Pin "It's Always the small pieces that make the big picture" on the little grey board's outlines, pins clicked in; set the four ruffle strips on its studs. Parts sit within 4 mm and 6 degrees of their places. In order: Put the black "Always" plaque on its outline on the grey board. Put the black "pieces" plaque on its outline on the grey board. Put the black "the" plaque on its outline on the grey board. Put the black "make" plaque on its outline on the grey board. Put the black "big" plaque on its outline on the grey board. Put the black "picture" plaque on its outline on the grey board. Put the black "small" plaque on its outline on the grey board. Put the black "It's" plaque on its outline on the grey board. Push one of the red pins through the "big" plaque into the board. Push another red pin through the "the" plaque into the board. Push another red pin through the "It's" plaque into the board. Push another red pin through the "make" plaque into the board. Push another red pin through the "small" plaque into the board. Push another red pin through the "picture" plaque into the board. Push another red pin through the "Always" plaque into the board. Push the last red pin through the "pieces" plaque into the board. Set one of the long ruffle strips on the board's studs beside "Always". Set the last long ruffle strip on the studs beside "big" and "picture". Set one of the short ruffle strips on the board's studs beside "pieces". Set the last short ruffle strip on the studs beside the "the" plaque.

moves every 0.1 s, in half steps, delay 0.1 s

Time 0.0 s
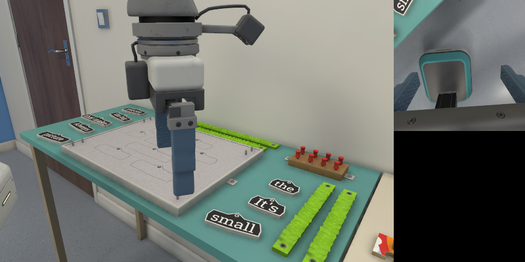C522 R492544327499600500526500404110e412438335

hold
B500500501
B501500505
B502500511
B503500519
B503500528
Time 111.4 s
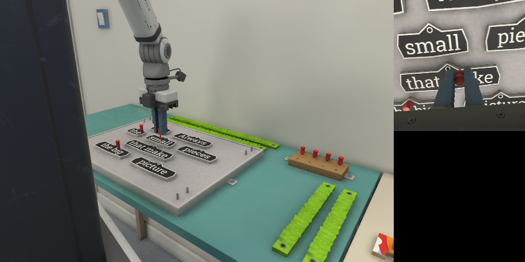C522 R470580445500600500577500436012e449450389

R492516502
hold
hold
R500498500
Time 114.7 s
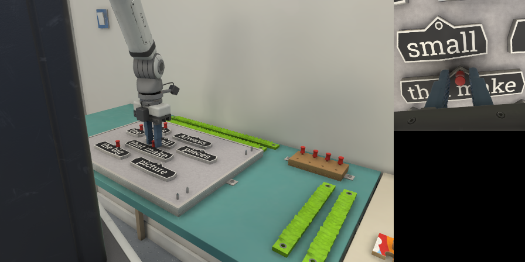C522 R467590446500600500577500436026e450455395

R515462497
R540468495
R570480494
R592490492
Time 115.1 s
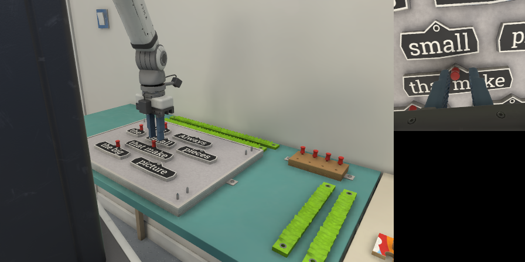C522 R470584446500600500577500436026e450452391

R604496490
R607500490
R607500490
R607500490
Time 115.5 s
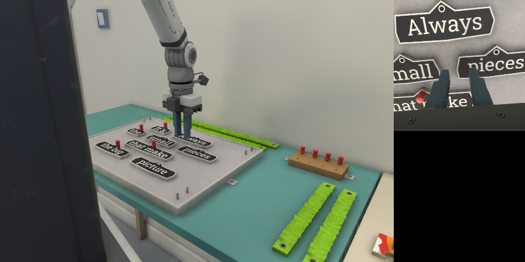C522 R491582444499600500577500436026e461454390

R607500490
R607500490
R607500490
R607500490
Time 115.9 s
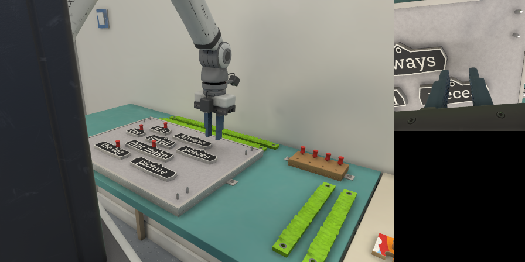C522 R514582442499600500577500436026e472459389

R607500490
R607498490
R607498490
R606500491
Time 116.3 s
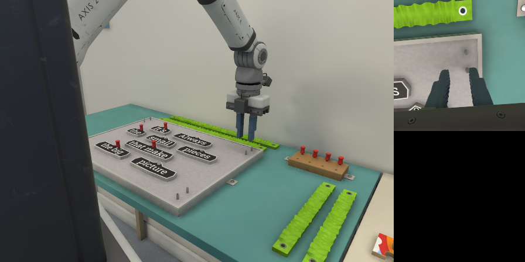C522 R536582440499600500577501436026e484467389

R606500491
R607500490
R600500490
R587504492
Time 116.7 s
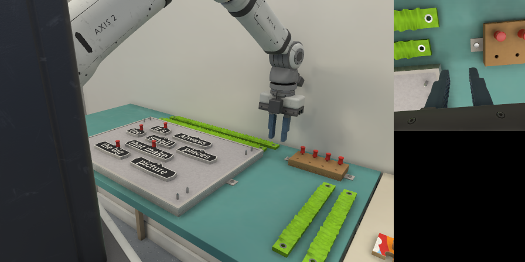C522 R559582438499600500577501436026e496477388

R567506495
R544510495
R523510497
hold
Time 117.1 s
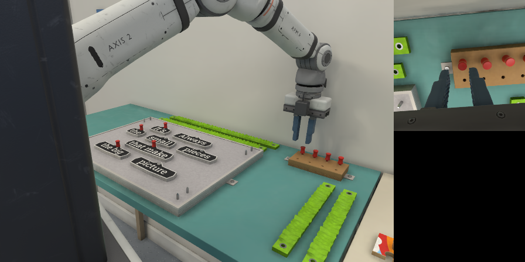C522 R574584437499600500577501436026e504488388

hold
hold
hold
R501514503
R501526503
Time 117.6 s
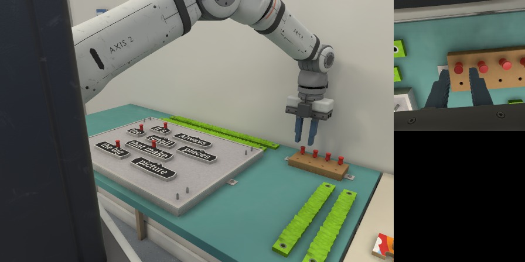C522 R575584437500600500577500436026e504489388

R499532502
R500526500
R500518500
R500512500
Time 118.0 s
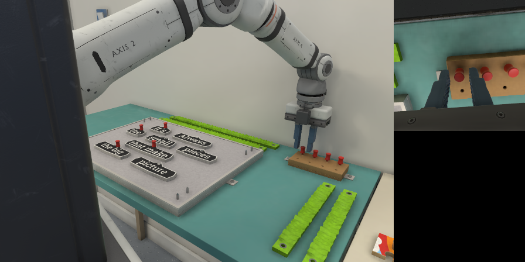C522 R575590437500600500577500436026e506492389

hold
hold
R500500500500500500474
hold
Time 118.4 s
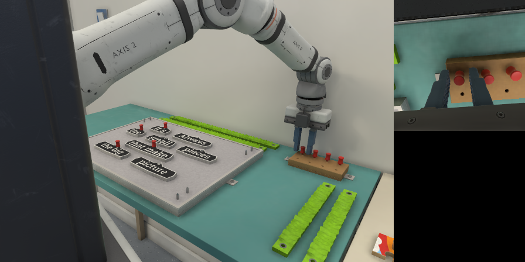C522 R575592437500600500577500436026e506493389

hold
hold
hold
hold
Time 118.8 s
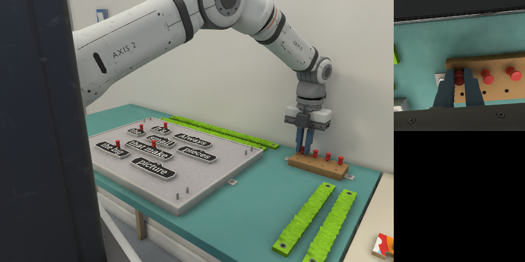C522 R575592437500600500577500436012e506493389

R500496500
R500480500
R497462501
R481448505
R459444511
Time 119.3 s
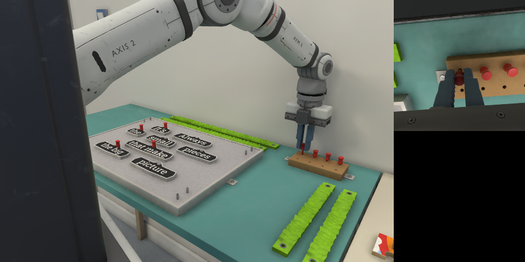C522 R575588437500600500577500436012e505491389

R430454518
R409472522
R397486527
R396494526
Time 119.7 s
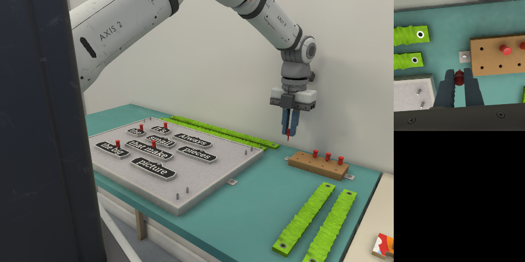C522 R562579440500600500577500436012e496478389

R396498526
R397500527
R397500527
R396500526
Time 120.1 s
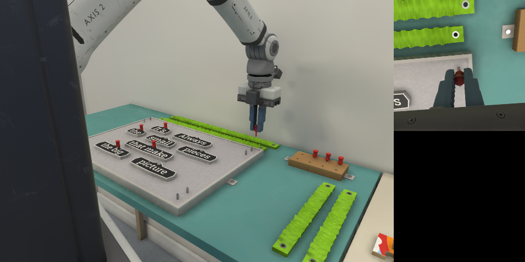C522 R540578446500600500577500436012e484468391

R396500526
R397500527
R397500527
R396500526
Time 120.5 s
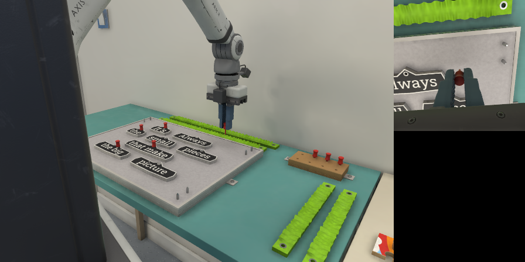C522 R518578451500600500577500436012e473462393

R396500526
R396500526
R397500527
R400504526
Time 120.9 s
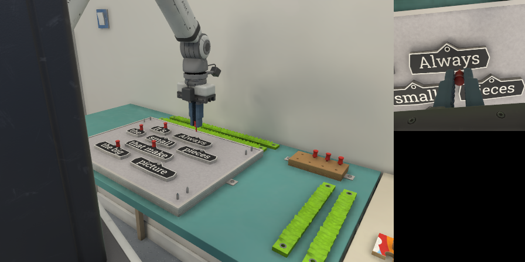C522 R496578457500600500577500436012e462458395

R409514522
R426520517
R455522511
R478522506
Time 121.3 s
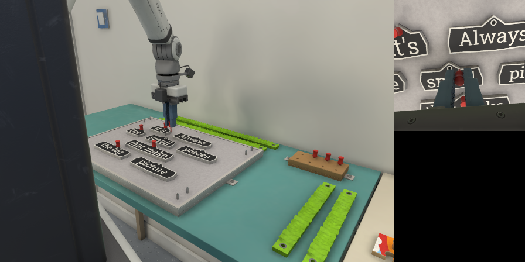C522 R477580461500600500577499436012e453458398

R492514502
R497506501
hold
hold
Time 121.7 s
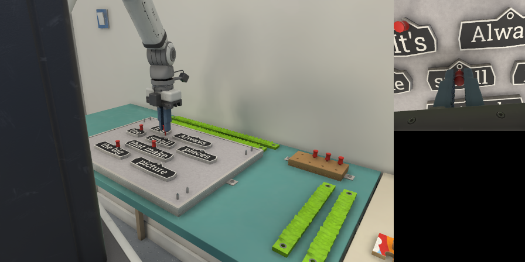C522 R473584462500600500577500436012e452459400

R502504501
R502510501
R500516500
R500518500
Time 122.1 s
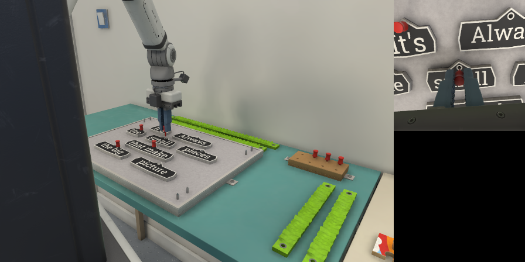C522 R474585462500600500577500436012e452459400

R499518502
R500520500
R500522500
R500524500
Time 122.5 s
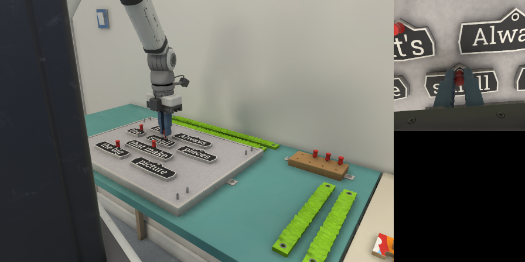C522 R474588462500600500577500436012e453461402

R500522500
R500526500
R500528500
hold
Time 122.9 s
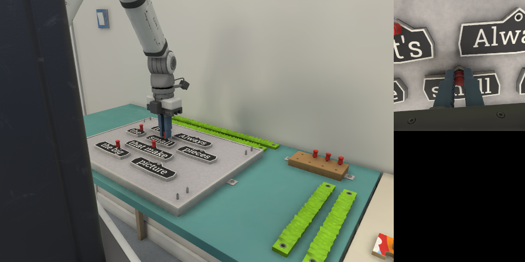C522 R474590462500600500577500436012e453462404

R500514500
R500508500
R500502500
R500496500
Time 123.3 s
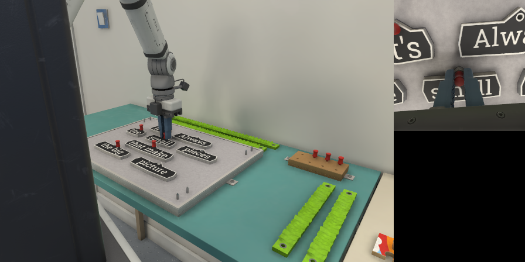C522 R474591462500600500577500436012e453462404

hold
hold
R500496500500500500514
hold
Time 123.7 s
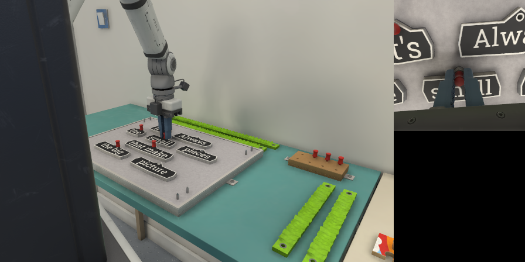C522 R474591462500600500577500436012e453462403

hold
hold
R500496500
R500480500
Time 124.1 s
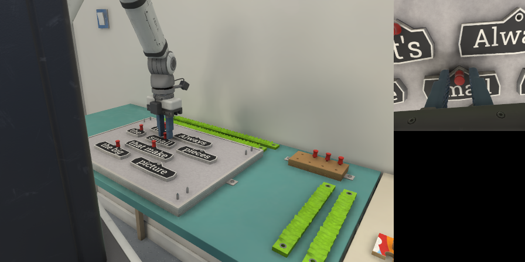C522 R474590462500600500577500436026e453462403

R504464498
R528464491
R557472482
R583486476
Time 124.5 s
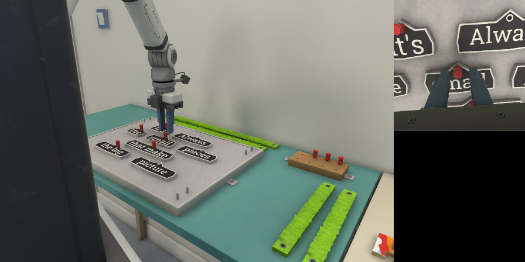C522 R476584462500600500577500436026e453459400

R599494471
R607498469
R607500469
R606500468
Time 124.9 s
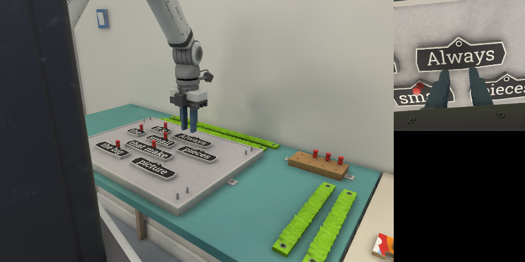C522 R495582456500600500577500436026e463460396

R606500468
R607500469
R606500471
R605500470
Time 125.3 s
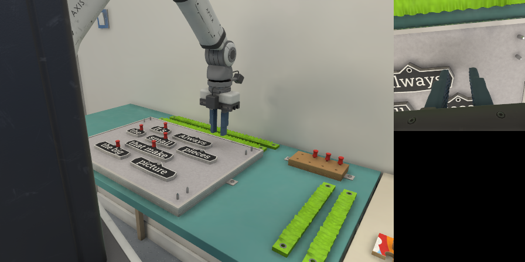C522 R518582450499600500577500436026e474464393

R606500468
R606500468
R605500470
R605500470
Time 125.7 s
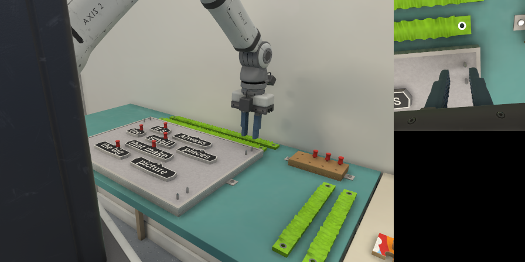C522 R540582443499600500577501436026e486470390

R606498468
R606500468
R605500470
R594502473
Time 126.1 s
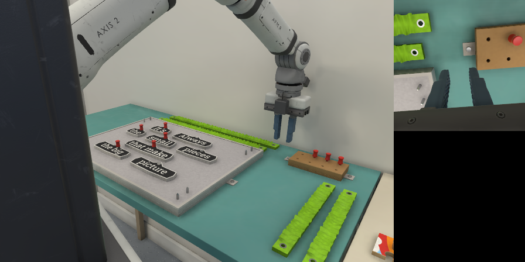C522 R563582437499600500577501436026e498479388

R580504477
R556508483
R533512491
R514508496
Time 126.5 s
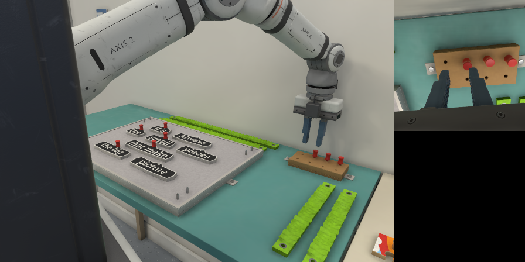C522 R580583432499600500577501436026e507490385

hold
hold
hold
R502514501
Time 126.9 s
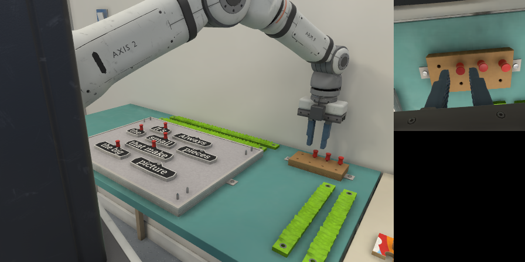C522 R581584431500600500577500436026e508492385

R503526499
R501530498
R498524499
R500518500
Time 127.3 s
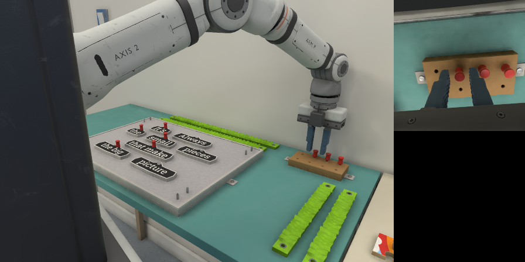C522 R582589431500600500577500436026e509494386

R500512500
R500506500
hold
R500500500500500500474
hold
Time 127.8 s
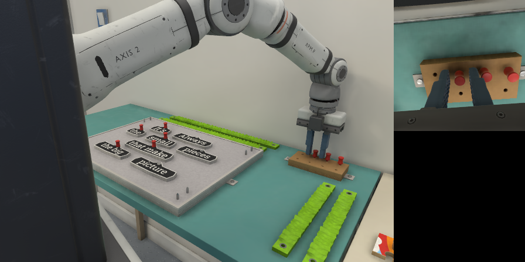C522 R582592431500600500577500436026e509495386

hold
hold
hold
hold
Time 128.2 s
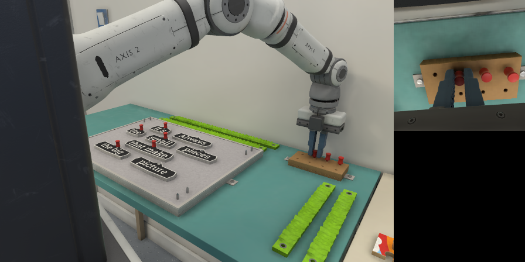C522 R582592431500600500577500436012e509495386

R500496500
R500480500
R496460500
R477446496
R453442494
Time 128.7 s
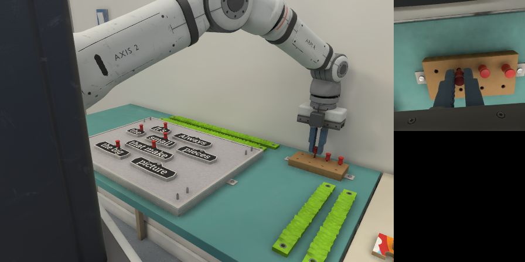C522 R581588431500600500577500436012e508493386

R424454491
R402472490499500502500
R391488489
R390494488
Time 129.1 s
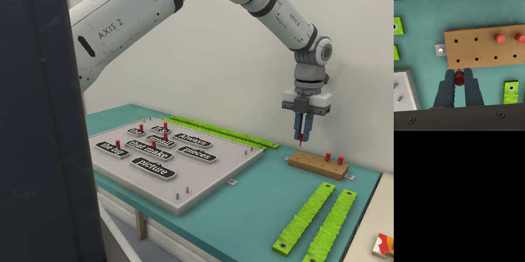C522 R567578429500600500577500436012e499476383

R390498488
R391500486
R391500486
R391500489
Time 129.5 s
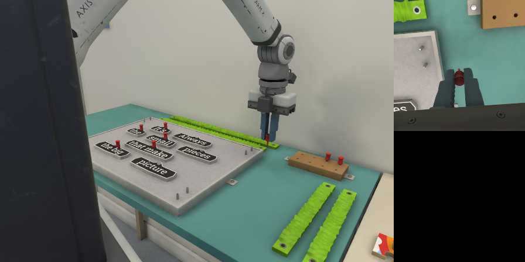C522 R544578426500600500577500436012e486462381

R391500489
R390500488
R391500486
R391500486
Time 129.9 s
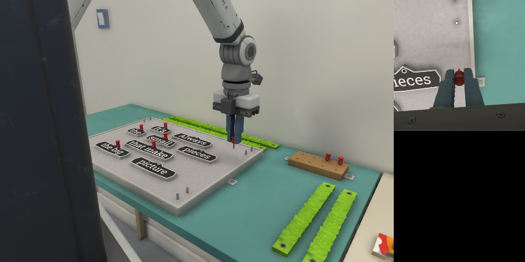C522 R520578424500600500577500436012e473453378

R391500489
R391500489
R390502488
R392504487
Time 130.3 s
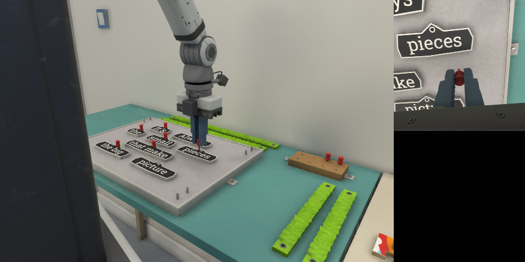C522 R497578421500600500577500436012e461446375

R403512488
R420520491
R450524495
R474522497
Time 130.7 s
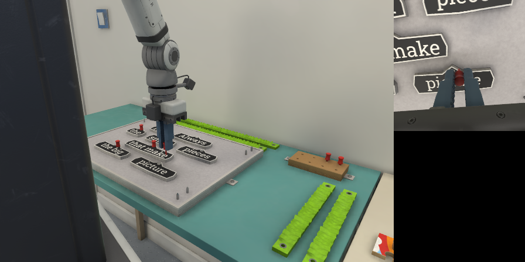C522 R477580418500600500577500436012e452443374

R491514500
hold
R500500500
hold
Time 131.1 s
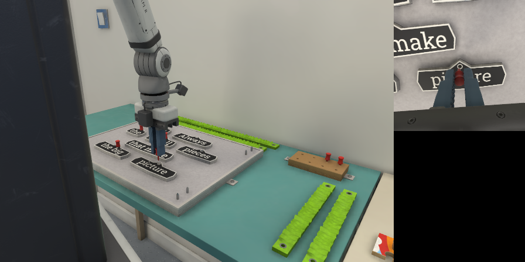C522 R474583418500600500577500436012e451444376

hold
R501506498
R501512498
R503516499
R502518501
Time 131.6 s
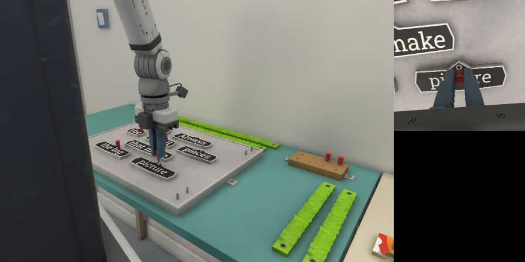C522 R474585417500600500577500436012e452445377

R500518500
R498520499
R500522500
R500522500
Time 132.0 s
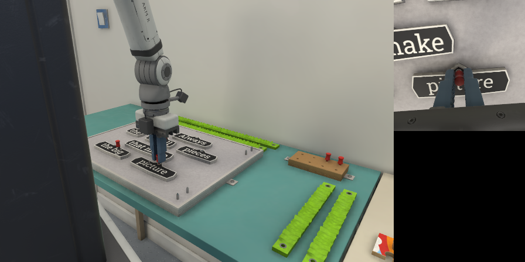C522 R474589417500600500577500436012e454446380

R500522500
R500526500
R500522500
R500520500
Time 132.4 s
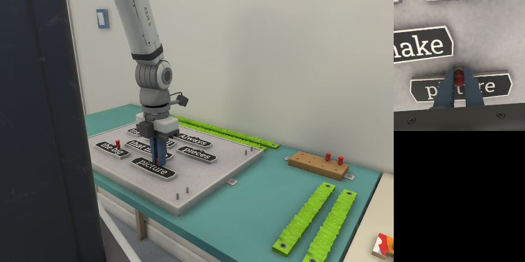C522 R474590418500600500577500436012e455448382

R500514500
R498508499
R498500499
R498496499
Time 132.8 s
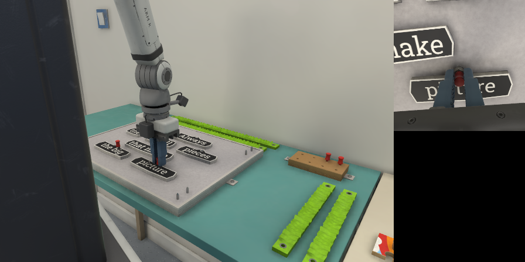C522 R474590418500600500577500436012e455448382

R498494499
hold
hold
R498494499500500500514
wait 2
R500496500
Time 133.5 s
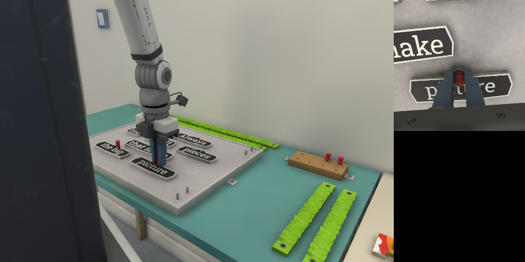C522 R474590418500600500577500436018e455448382

hold
hold
R500490500
R500472500
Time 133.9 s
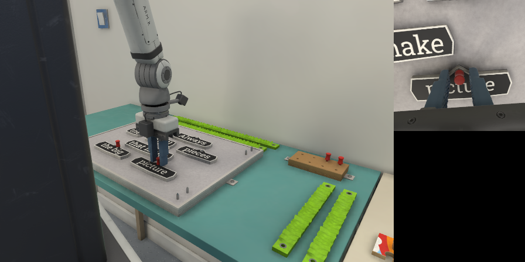C522 R474590418500600500577500436026e454447381

R516462500
R547466502
R578480505
R600492506
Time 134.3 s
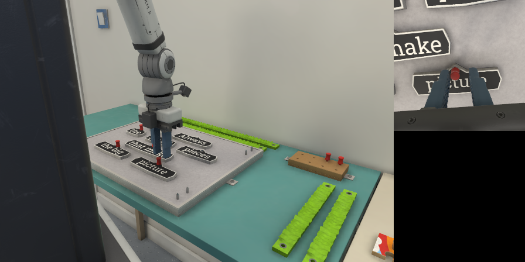C522 R478583418500600500577500436026e454445376

R609498507
R613500507
R613500507
R612500506
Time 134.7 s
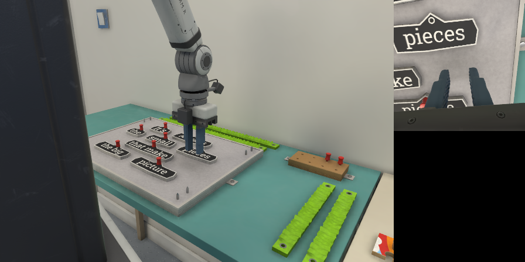C522 R500582419499600500577501436026e465449377

R611500508
R611500508
R612500509
R613500507
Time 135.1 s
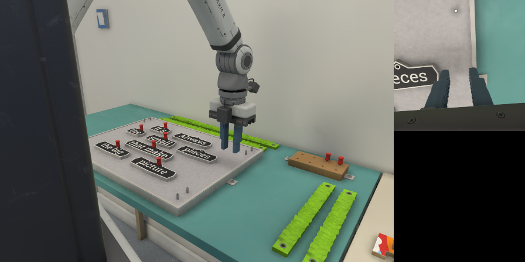C522 R524582421499600500577501436026e477455379

R612500506
R611498508
R611498508
R611500508
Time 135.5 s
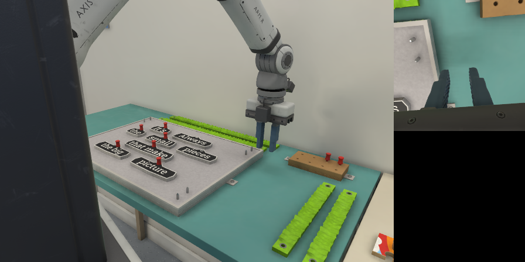C522 R547582423499600500577501436026e489465380

R612500506
R611500508
R606502508
R595502508
